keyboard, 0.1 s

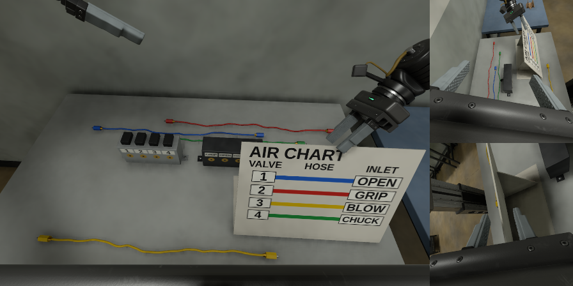R 284 395 280, -60 71 -38, 5 50 86, 43. L -110 142 364, 80 59 9, -15 34 -93, 110. Base. Head 0 55. Camera 668, 0 82 57, 100 0 0

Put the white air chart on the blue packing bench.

R> a6 f6 s3 x3
